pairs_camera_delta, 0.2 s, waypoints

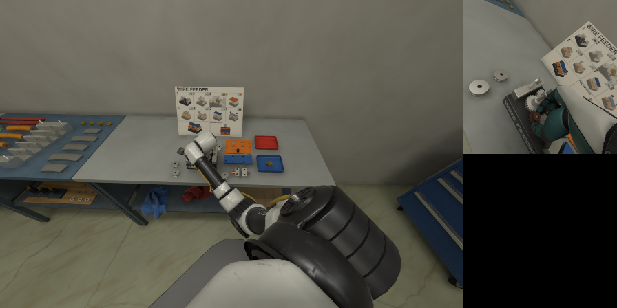R -158 21 811, 0 68 73, -43 -67 61, 12, tips 15 27 124, 15 65 125, 6 44 75, -10 40 66, -22 39 60. Base. Head -43 47. Camera 675, 0 -68 -73

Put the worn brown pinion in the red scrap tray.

position x=+0 y=+0 z=+0 rotation rx=-0.1 ry=+0.0 rz=+0.0 grip=-7 thumb thumb_x=+0 thumb_y=+5 thumb_z=+0 index index_x=+0 index_y=-4 index_z=+0 middle middle_x=+0 middle_y=+0 middle_z=-1 ring ring_x=+0 ring_y=+0 ring_z=+1 little little_x=+0 little_y=+0 little_z=+0 | base forward=+0 left=+0 turn_left=+0.0
